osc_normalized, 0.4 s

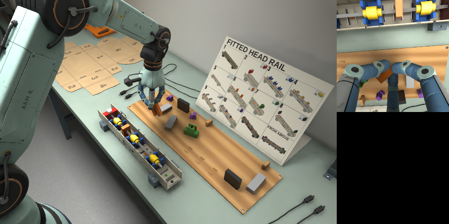R 487 25 123, -14 4 -99, 74 67 -8, 7, tips 0 -14 146, 5 3 142, -12 7 145. Base. Camera -44 -484 752, 57 46 -67, 61 -79 -2

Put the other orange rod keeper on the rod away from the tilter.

[-0.294, -0.140, 0.003, 0.236, 0.250, 0.731, 1.00, 0.000, 0.000, 0.000, 0.000, 0.000, 0.000, 0.000, 0.000, 0.000, 0.000, 0.000, 0.000]
